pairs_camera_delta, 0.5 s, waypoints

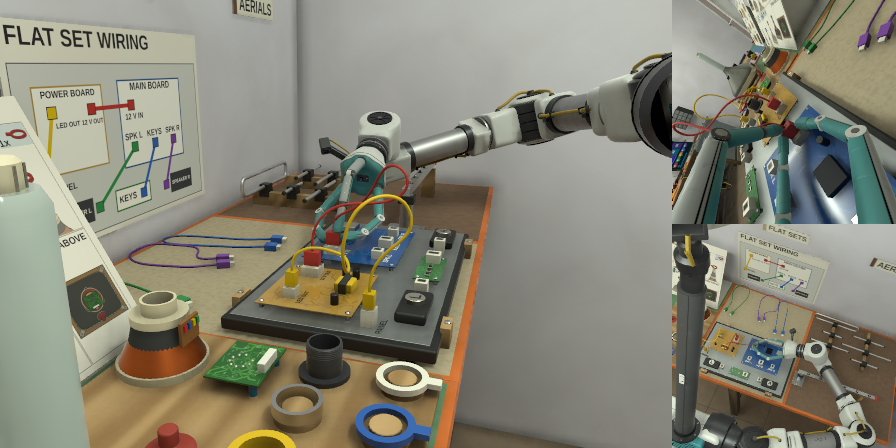R 4 12 796, -27 62 -73, 6 77 63, 15, tips 0 -8 199, 20 12 200, -9 4 200. Base. Camera 1042, 1 -96 -29

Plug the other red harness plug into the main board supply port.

position x=+0 y=-4 z=+0 rotation rx=+0.3 ry=+0.1 rz=-0.1 grip=-15 thumb thumb_x=+0 thumb_y=+12 thumb_z=-3 index index_x=-18 index_y=-4 index_z=-5 middle middle_x=+18 middle_y=-2 middle_z=-6 | base forward=+1 left=+0 turn_left=+0.0
